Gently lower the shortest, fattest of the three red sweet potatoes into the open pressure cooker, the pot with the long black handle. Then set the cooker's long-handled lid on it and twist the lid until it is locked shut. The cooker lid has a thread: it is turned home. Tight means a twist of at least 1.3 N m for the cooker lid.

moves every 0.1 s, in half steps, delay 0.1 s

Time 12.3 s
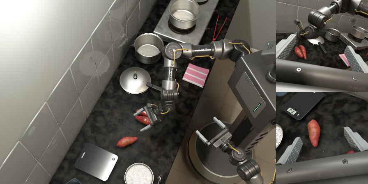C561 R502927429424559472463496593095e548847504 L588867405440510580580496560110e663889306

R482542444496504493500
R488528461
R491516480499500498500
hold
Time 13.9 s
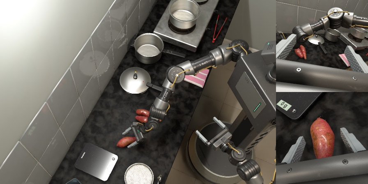C561 R484953413427562471463500593080e555870482 L588867405440510580580496560110e663889306

R485522494500498500460
R492512498500500500460
R496506497500500500460
R499502498498500501460
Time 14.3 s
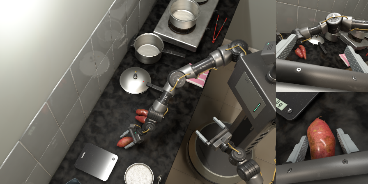C561 R481957412427562471463500593058e557877479 L588867405440510580580496560110e663889306

R498500501499500503460
R498500501500500500490
R500500500500500500490
R500500500500500500490
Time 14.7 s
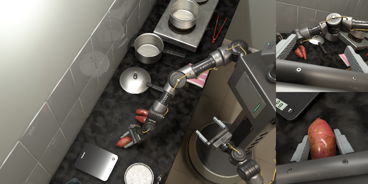C561 R481957412427562471463500593053e558877478 L588867405440510580580496560110e663889306

hold
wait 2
R506476510500502500500
R513448520499504498500
R519416533501506497500
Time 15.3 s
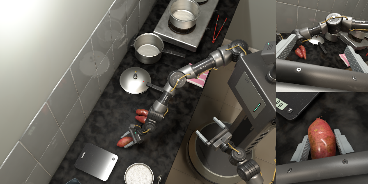C561 R482956412427562471463500593053e557876479 L588867405440510580580496560110e663889306

R525402545500508496500
R527400561500512496500
R528410576499514494500
R528428595499516494500e482436583
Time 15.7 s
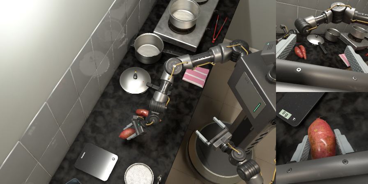C561 R486939421427563475468501595053e550861492 L588867405440510580580496560110e663889306

R525446607499518494500
R524466617501520493500
R523476620501520493500
R523484623501520493500
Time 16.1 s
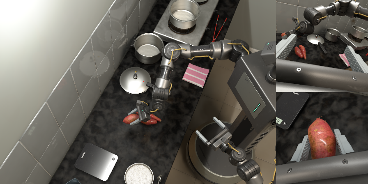C561 R492928441427566483480503598053e548851509 L588867405440510580580496560110e663890306

R522484621501520493500
R523486623500520491500e511478585
R524486624500520491500e514478586
R524486624501520493500e517482584
